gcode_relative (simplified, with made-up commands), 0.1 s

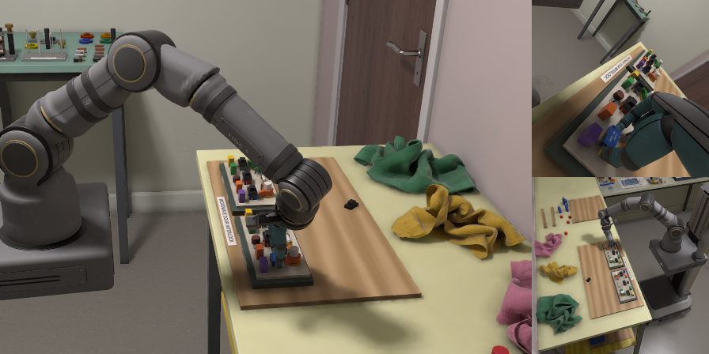R 452 -150 44, 0 0 -100, 6 100 0, 13, tips 12 22 104, 13 57 105, 6 38 53. Base. Camera 169 -1134 676, 23 88 -43, 97 -23 4

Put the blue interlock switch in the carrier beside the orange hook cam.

G91 G1 X0.0 Y0.0 Z-1.1 A0.0 B0.0 C0.0 S0.0
